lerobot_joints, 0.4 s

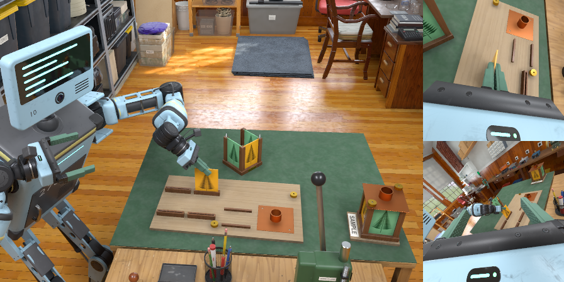R joints 95 50 -13 134 -88 60 42, 406 -138 415, 48 87 -7, 81 -47 -35, 110. L joints 124 56 -92 125 -133 85 90, 565 276 117, 69 19 -70, 31 -95 5, 2. Torso joints 375. Base. Camera 1130 -783 1028, -39 75 -54, 89 45 -2
{"right_j1.pos": 94.7, "right_j2.pos": 49.9, "right_j3.pos": -13.0, "right_j4.pos": 134.1, "right_j5.pos": -88.3, "right_j6.pos": 59.9, "right_j7.pos": 41.8, "right_grip.pos": 100, "left_j1.pos": 123.8, "left_j2.pos": 56.1, "left_j3.pos": -92.0, "left_j4.pos": 124.5, "left_j5.pos": -132.6, "left_j6.pos": 85.4, "left_j7.pos": 89.9, "left_grip.pos": 2, "t1.pos": 375.0, "forward.pos": 0.0, "left.pos": 0.0, "turn_left.pos": 0.0}

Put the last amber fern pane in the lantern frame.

{"right_j1.pos": 94.8, "right_j2.pos": 49.8, "right_j3.pos": -13.0, "right_j4.pos": 134.0, "right_j5.pos": -88.3, "right_j6.pos": 60.0, "right_j7.pos": 41.8, "right_grip.pos": 100, "left_j1.pos": 131.6, "left_j2.pos": 55.4, "left_j3.pos": -86.0, "left_j4.pos": 121.8, "left_j5.pos": -121.9, "left_j6.pos": 90.5, "left_j7.pos": 84.1, "left_grip.pos": 0, "t1.pos": 374.5, "forward.pos": 0.1, "left.pos": 0.0, "turn_left.pos": 0.0}
